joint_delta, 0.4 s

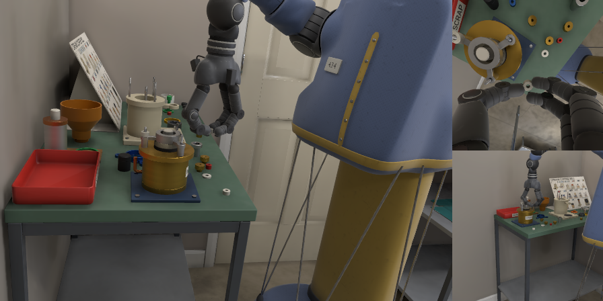R joints 122 18 -111 123 -65 20 4, 580 24 142, 0 0 -100, -99 -17 0, 6, tips 0 -17 158, 15 16 160, -15 9 159. Torso joints 626. Camera 1015 742 400, -53 -78 -33, -85 52 13

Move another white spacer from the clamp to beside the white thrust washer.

R455491479554521424444497t500502499i500498499m500501500
